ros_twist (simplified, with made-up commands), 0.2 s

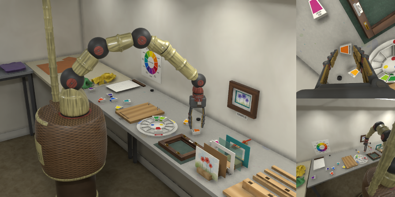R 705 -213 884, 0 0 -100, -91 41 0, 56. Base. Camera -385 -1808 1846, 40 83 -38, 90 -44 0

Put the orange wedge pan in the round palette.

twist: {linear: {x: -0.001, y: 0.000, z: -0.049}, angular: {x: 0.00, y: 0.00, z: -0.02}}
gripper: {position: 0.056}
cmd_vel: {linear: {x: 0.000, y: 0.000}, angular: {z: 0.00}}
